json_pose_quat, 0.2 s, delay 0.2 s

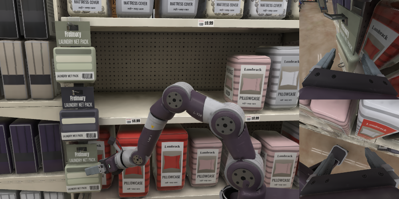R 361 -217 271, 27 24 -93, 66 -75 0, 94. L 192 729 192, 17 89 -41, 97 -23 -11, 81. Camera -589 373 685, 96 16 -24, 17 -99 0
{"right": {"position": [0.361, -0.217, 0.271], "rotation": [0.068, -0.920, -0.345, -0.174], "gripper": 0.094}, "left": {"position": [0.192, 0.729, 0.192], "rotation": [0.370, -0.679, -0.496, -0.395], "gripper": 0.081}}

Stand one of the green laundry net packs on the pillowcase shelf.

{"left": {"position": [0.197, 0.751, 0.180], "rotation": [0.370, -0.678, -0.496, -0.396]}}
